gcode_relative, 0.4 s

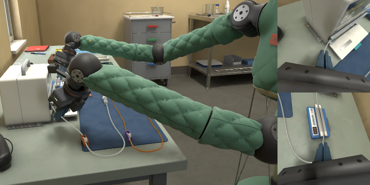R 822 -691 21, 53 36 -77, 85 -27 45, 2. L 960 -209 41, 25 -58 -78, -92 -39 0, 2. Camera 1168 621 387, -48 -81 -32, -86 51 -1

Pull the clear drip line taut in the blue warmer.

T1 G91 G1 X-3.3 Y-12.0 Z1.2 A0.0 B0.0 C0.0 S0.1
T2 G91 G1 X0.7 Y3.7 Z0.1 A0.0 B0.0 C0.0 S0.0
